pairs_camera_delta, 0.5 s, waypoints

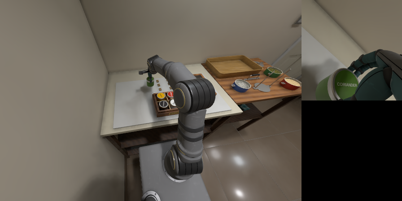R -2 -158 730, 0 62 78, -9 -78 62, 50, tips 13 7 105, 20 70 105, 5 70 105. Base. Camera 587, 0 -63 -78

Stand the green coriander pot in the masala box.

position x=+192 y=+51 z=-83 rotation rx=-0.4 ry=+14.1 rz=+17.4 grip=-14 thumb thumb_x=+1 thumb_y=+17 thumb_z=-2 index index_x=-1 index_y=-9 index_z=-1 middle middle_x=+0 middle_y=-8 middle_z=-2 | base forward=+0 left=+0 turn_left=+0.0
